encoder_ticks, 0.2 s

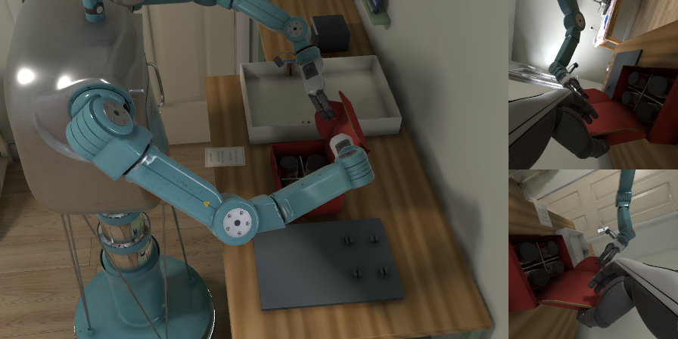R joints 51 21 -36 66 88 -66 -95, 587 -90 984, 43 31 -85, -21 95 24, 43, tips 15 17 124, 21 75 125, 4 75 125. L joints 72 38 -85 77 122 -34 -95, 572 96 984, 48 -26 -84, 15 97 -21, 42, tips 15 -18 124, 21 -75 125, 4 -76 125. Torso joints 390. Base. Camera 205 -1073 2049, 10 68 -73, 99 -13 1
2626,2283,1643,2800,3045,1301,963,43,15,17,124,21,75,125,4,75,125,2871,2475,1082,2928,3432,1659,971,42,15,-18,124,21,-75,125,4,-76,125,390,0,0,2048

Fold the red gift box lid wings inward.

2573,2323,1619,2952,2957,1366,1070,43,15,18,124,21,75,125,4,75,125,2962,2505,915,3065,3266,1834,1194,42,15,-18,124,21,-75,125,4,-76,125,390,0,0,2048
